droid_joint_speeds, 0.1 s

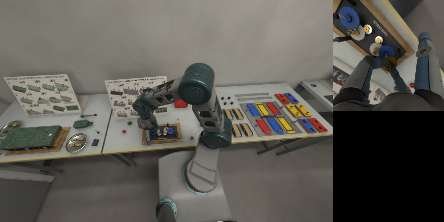R joints 28 -94 25 113 0 43 -25, 353 251 79, 0 0 -100, -1 100 0, 8, tips 0 -13 156, 105 0 153, 0 14 157, -97 0 155. Torso joints 572. Base. Camera 12 158 754, 58 -4 -82, -7 -100 0

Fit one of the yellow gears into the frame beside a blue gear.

[0.00, 0.00, 0.00, 0.00, 0.00, 0.00, 0.00, 1.00, 0.000, -0.020, 0.010, 0.000, 0.000, 0.000, 0.000, 0.050, 0.030, 0.000, 0.000, 0.000, 0.000, 0.000, 0.000, 0.00]
